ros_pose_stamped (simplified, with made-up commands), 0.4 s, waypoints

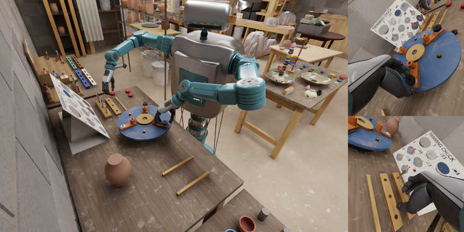R 400 -460 112, 0 0 -100, 92 39 0, 35, tips 15 22 124, 24 72 125, 6 71 126. L 391 28 124, -2 0 -100, -75 66 2, 35, tips 15 -22 124, 24 -72 126, 7 -71 125. Base. Camera 910 509 706, -61 -50 -61, -65 76 3
right_pose: {position: {x: 0.3995, y: -0.4601, z: 0.1123}, orientation: {x: -0.551, y: -0.834, z: 0.001, w: 0.002}}
right_gripper: {position: 0.0347}
right_thumb: {thumb_x: 0.0150, thumb_y: 0.0219, thumb_z: 0.1241}
right_index: {index_x: 0.0237, index_y: 0.0718, index_z: 0.1252}
right_middle: {middle_x: 0.0062, middle_y: 0.0715, middle_z: 0.1258}
left_pose: {position: {x: 0.3911, y: 0.0282, z: 0.1241}, orientation: {x: 0.412, y: -0.911, z: -0.004, w: 0.012}}
left_gripper: {position: 0.0348}
left_thumb: {thumb_x: 0.0149, thumb_y: -0.0217, thumb_z: 0.1242}
left_index: {index_x: 0.0236, index_y: -0.0716, index_z: 0.1256}
left_middle: {middle_x: 0.0069, middle_y: -0.0713, middle_z: 0.1249}
base: {forward: 0.0000, left: 0.0000, turn_left: 0.000}

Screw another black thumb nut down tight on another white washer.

right_pose: {position: {x: 0.3997, y: -0.4605, z: 0.1120}, orientation: {x: -0.551, y: -0.834, z: 0.001, w: 0.002}}
right_thumb: {thumb_x: 0.0151, thumb_y: 0.0213, thumb_z: 0.1240}
right_index: {index_x: 0.0237, index_y: 0.0719, index_z: 0.1252}
right_middle: {middle_x: 0.0062, middle_y: 0.0714, middle_z: 0.1258}
left_pose: {position: {x: 0.3922, y: 0.0283, z: 0.1234}, orientation: {x: 0.744, y: -0.668, z: -0.003, w: 0.008}}
left_gripper: {position: 0.0349}
left_thumb: {thumb_x: 0.0149, thumb_y: -0.0218, thumb_z: 0.1243}
left_index: {index_x: 0.0243, index_y: -0.0716, index_z: 0.1260}
left_middle: {middle_x: 0.0069, middle_y: -0.0714, middle_z: 0.1249}
